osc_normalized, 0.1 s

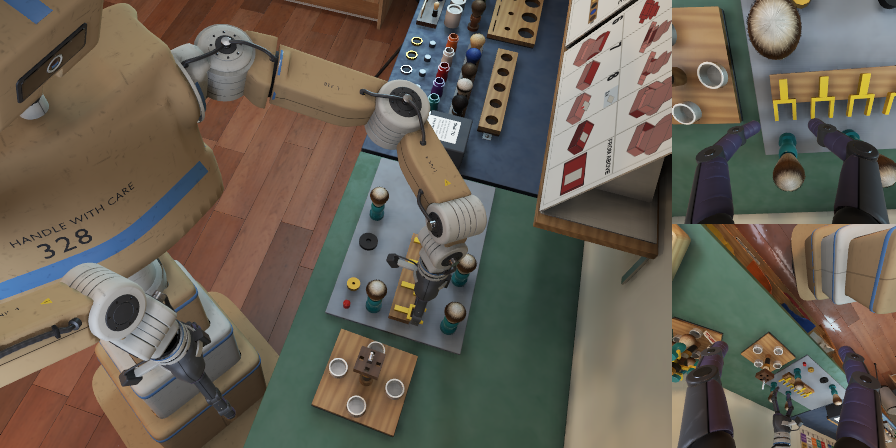R 325 1 273, 6 21 -98, -97 25 0, 126, tips 0 -74 146, 0 74 147. L 421 417 89, 0 -1 -100, -48 88 -1, 56, tips 0 37 146, 0 -36 147. Base. Camera 661 -63 1151, -39 38 -84, 66 75 2

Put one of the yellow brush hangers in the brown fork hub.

[0.000, 0.000, 0.000, 0.000, 0.000, 0.000, -1.00, 0.000, 0.000, 0.000, 0.000, 0.000, 0.000, 0.001, 0.003, -0.028, 0.002, 0.000, 0.009, 0.11, 0.000, 0.000, 0.000, 0.000, 0.000, 0.000, 0.000, 0.000, 0.000]
